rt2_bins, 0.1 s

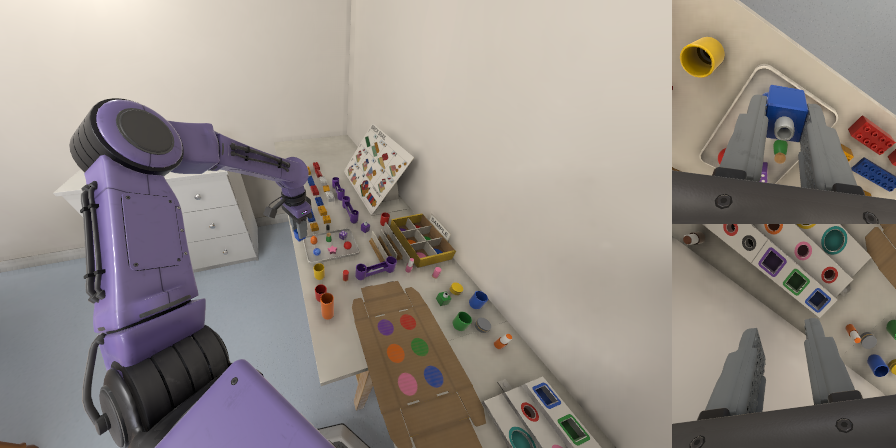R 417 -338 320, 0 1 -100, -18 98 1, 33. L 484 449 151, 0 -1 -100, 26 97 -1, 28. Base. Head 35 42. Camera 119 49 656, 61 43 -67, 57 -82 0

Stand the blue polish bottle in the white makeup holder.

0 128 128 128 128 128 128 166 128 128 128 128 128 128 252 128 128 118 128 128
